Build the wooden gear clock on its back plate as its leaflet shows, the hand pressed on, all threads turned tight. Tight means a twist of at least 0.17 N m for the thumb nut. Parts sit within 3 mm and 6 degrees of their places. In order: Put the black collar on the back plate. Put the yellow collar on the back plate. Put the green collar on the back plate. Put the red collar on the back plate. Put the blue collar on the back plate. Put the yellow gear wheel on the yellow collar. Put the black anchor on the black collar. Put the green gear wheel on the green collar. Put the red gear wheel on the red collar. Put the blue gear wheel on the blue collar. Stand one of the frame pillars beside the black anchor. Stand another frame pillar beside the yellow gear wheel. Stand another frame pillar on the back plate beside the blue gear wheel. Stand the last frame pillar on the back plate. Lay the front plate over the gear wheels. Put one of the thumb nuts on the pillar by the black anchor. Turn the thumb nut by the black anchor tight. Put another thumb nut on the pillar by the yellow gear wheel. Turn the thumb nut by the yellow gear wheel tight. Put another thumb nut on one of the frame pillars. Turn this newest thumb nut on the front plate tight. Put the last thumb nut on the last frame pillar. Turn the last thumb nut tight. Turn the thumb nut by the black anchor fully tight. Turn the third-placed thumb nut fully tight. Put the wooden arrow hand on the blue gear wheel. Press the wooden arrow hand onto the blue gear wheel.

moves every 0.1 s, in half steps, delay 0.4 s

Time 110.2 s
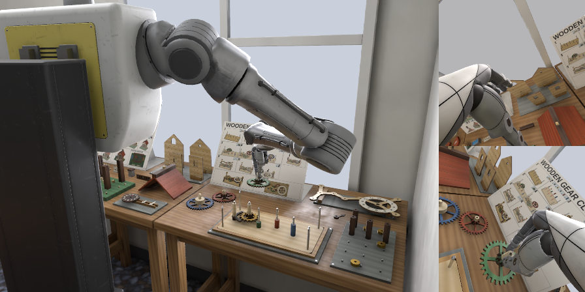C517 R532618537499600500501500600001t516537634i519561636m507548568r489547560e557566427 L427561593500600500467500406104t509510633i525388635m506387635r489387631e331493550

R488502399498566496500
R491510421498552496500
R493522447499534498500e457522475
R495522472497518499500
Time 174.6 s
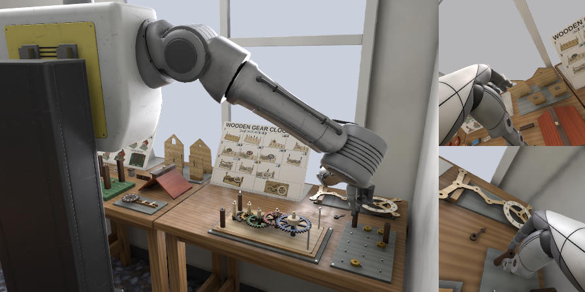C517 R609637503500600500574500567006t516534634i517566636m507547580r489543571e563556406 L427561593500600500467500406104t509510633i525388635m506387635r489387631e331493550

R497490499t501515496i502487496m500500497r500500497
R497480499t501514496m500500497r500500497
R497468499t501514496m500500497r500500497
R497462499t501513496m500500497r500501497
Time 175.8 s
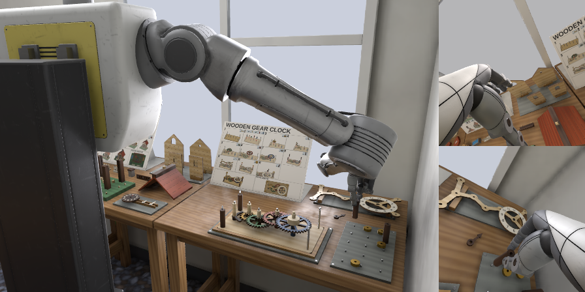C517 R609629503500600500574500567003t516536634i517564635m507548570r489545562e565551404 L427561593500600500467500406104t509510633i525388635m506387635r489387631e331493550

R495444498t501512496e518462492
R481420495500496500500t501513496
R459416491500490500500t501514496
R422440485500478500500t501514496
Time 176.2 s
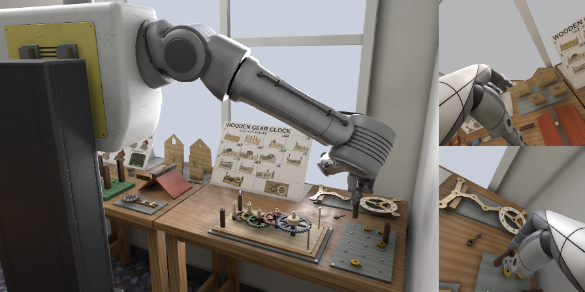C517 R609628503500600500574500567004t516536634i517564635m507549568r489547560e566550404 L427561593500600500467500406104t509510633i525388635m506387635r489387631e331493550

R388474480500468500500t501514496
R379494479500464500500t501514496
R390500481501468502500t501514496
R420510486501476502500t501514496
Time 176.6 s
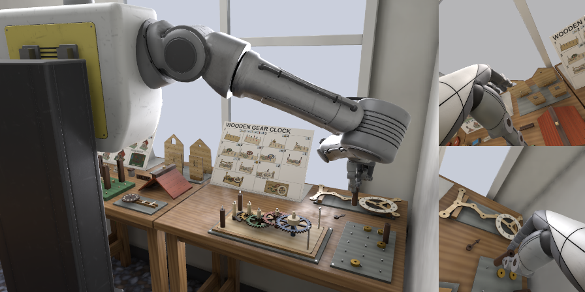C517 R605613502500600500571500571004t516536634i517564635m507549567r489547560e570539397 L427561593500600500467500406104t509510633i525388635m506387635r489387631e331493550

R448518489501484502500t501514496e494506492
R472516494t501514496e497506499
Rt501514496
R496500500501500502500t501514496
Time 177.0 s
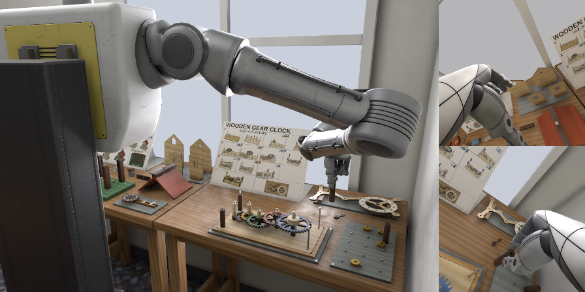C517 R582612498501600501553499585004t516536634i517564635m507549567r489547560e568537390 L427561593500600500467500406104t509510633i525388635m506387635r489387631e331493550

R497496499t501514496i502487496
Rt501514495
R497500499499500503500t501514496
R497504499t501513496
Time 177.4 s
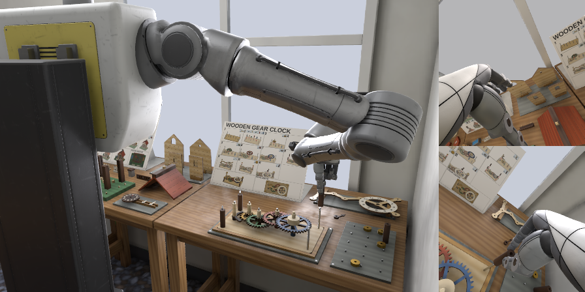C517 R578615497500600501549499587004t516536634i517564635m507549567r489547560e567538389 L427561593500600500467500406104t509510633i525388635m506387635r489387631e331493550

R499506498t501512496i502487496
R497506499t501511496i502488496
R497506497t501511496i502489496
R497508497t501510497
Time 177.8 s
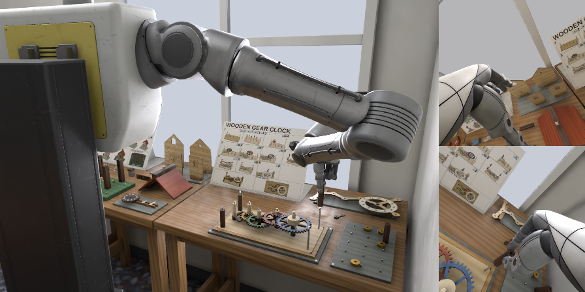C517 R577615497499600501549500587003t516537634i517564636m507549567r489547560e568538390 L427561593500600500467500406104t509510633i525388635m506387635r489387631e331493550

Rt501513496i502487496
R497502499t501514496
Rt501514496i502487496
Rt501514496
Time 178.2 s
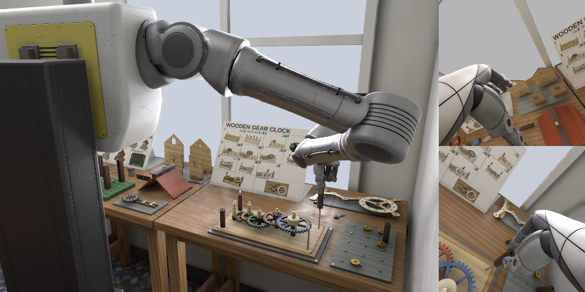C517 R577616497498600500549500587004t516536634i517564635m507549567r489547560e567539390 L427561593500600500467500406104t509510633i525388635m506387635r489387631e331493550

Rt501513496i502486495
R499502498t501513496
R498510496501500502500t501512496i502487495
R497516497t501513496
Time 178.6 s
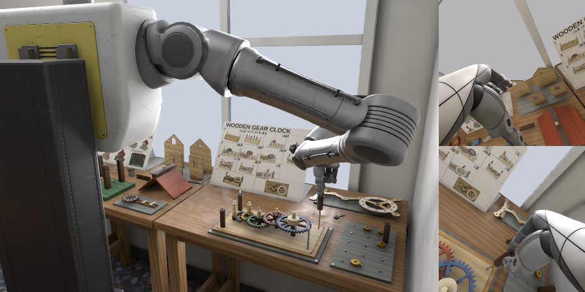C517 R577617497498600500549500587003t516537634i517564636m507549567r489547560e567539390 L427561593500600500467500406104t509510633i525388635m506387635r489387631e331493550

R497520497t501513496
R497524499t501514496
R500524500t501514496
R499526498t501514496
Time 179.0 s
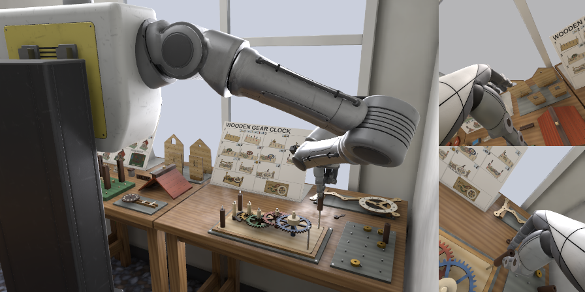C517 R578618497498600501549500587004t516536634i517564635m507549567r489547560e567541390 L427561593500600500467500406104t509510633i525388635m506387635r489387631e331493550

R499532498t501514496
R497540497502500499500t501514495
R497544499t501514495
R497540497t501514495
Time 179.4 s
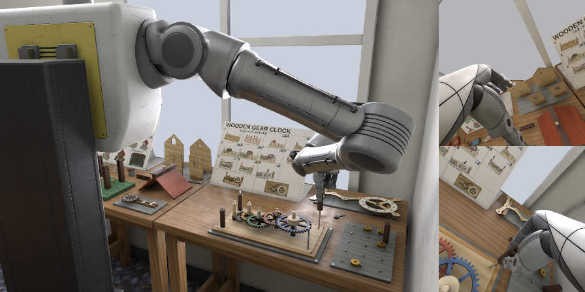C517 R577623497497600501549501587004t516536634i517564635m507549567r489547560e565545390 L427561593500600500467500406104t509510633i525388635m506387635r489387631e331493550

R497532499t501514496
R497516499t501514496
R497504499t501514496
Rt501514496
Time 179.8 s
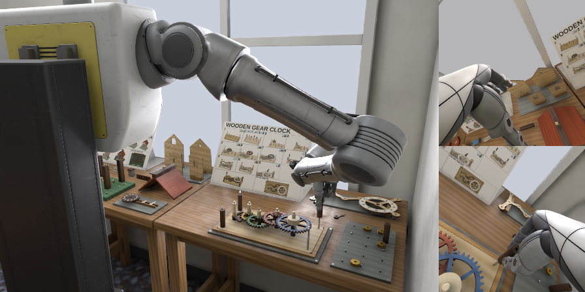C517 R578633497498600501549500587003t516536634i517564635m507549567r489547560e562551391 L427561593500600500467500406104t509510633i525388635m506387635r489387631e331493550

Rt501514496
R497498499t501514496
R497502499t501514496
R497508499t501514496
R499512498t501514495
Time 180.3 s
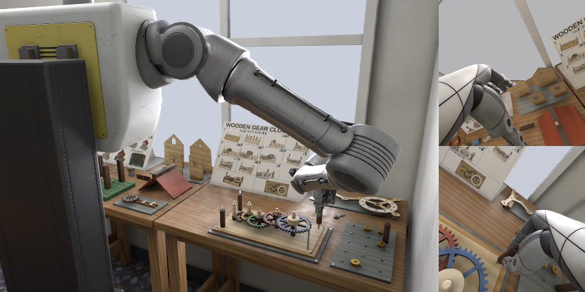C517 R578635497498600501549500587003t516536634i517564635m507549567r489547560e561553391 L427561593500600500467500406104t509510633i525388635m506387635r489387631e331493550

R499514498t501514495
R497516499t501514495
R497516499t501514496
R497510499t501514496
Rt501514496
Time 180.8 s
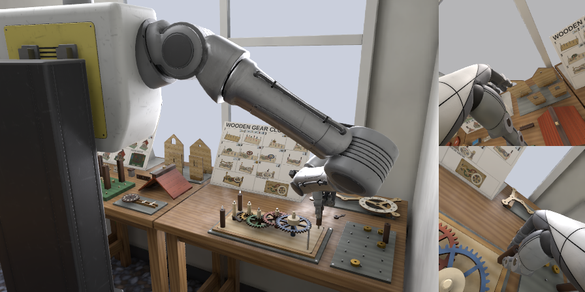C517 R578638497498600501549500587003t516536634i517564635m507549567r489547560e560555392 L427561593500600500467500406104t509510633i525388635m506387635r489387631e331493550

Rt501514495
Rt501514495
Rt501511497i502490497
Rt500504499i500497499
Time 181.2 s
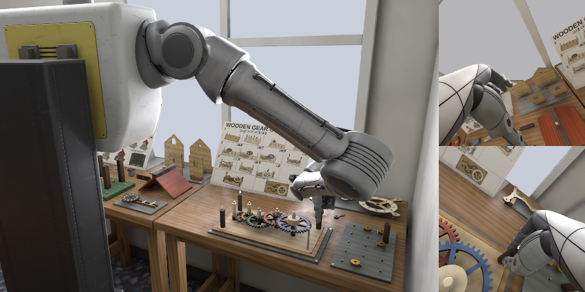C517 R578641497498600501549500587004t516536634i517564635m507549567r489547560e559557392 L427561593500600500467500406104t509510633i525388635m506387635r489387631e331493550

Rt500499500i500501500
hold
Rt500499500i500501500
Rt500499500
Rt500497500i500503500
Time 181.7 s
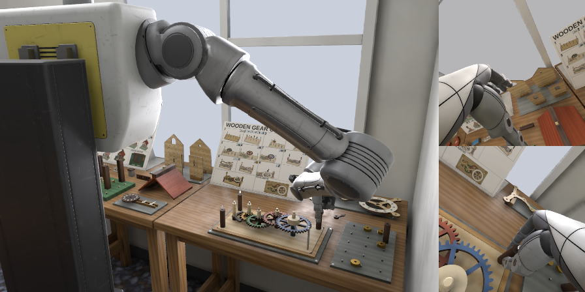C517 R578640497498600501549500587005t516535634i517565635m507549567r489547560e559557392 L427561593500600500467500406104t509510633i525388635m506387635r489387631e331493550

Rt499494500i499507500m500499503r500499503
Rt499494500m500499505r500499506
Rm500499509
Ri500502500m500500506r500499506
Rm500500504r500498505
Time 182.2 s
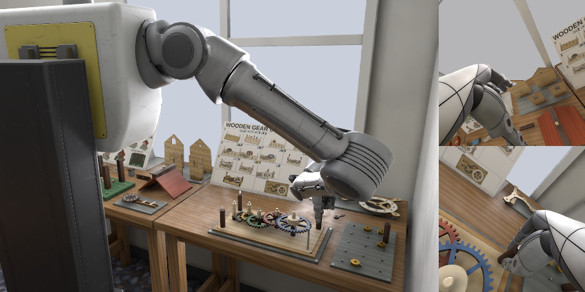C517 R578641497498600501549500587010t515532634i517569635m507548568r489547561e559557392 L427561593500600500467500406104t509510633i525388635m506387635r489387631e331493550

R497494499m499500504r500498504
R499474498m499500503r500499503
R499448498
R501422497m500500502e534440492
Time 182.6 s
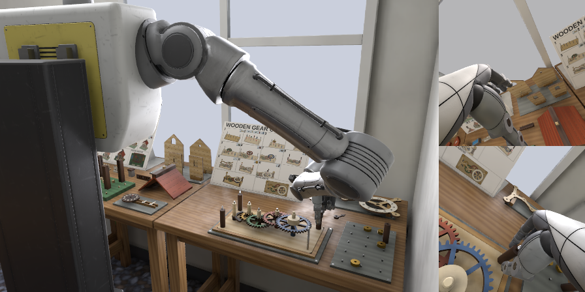C517 R578640497498600501549500587016t515528634i516574635m507547575r489545568e559557392 L427561593500600500467500406104t509510633i525388635m506387635r489387631e331493550

R510412494500504500500
R545432479500530500500
R580462464498560501500
R604488454497576499500
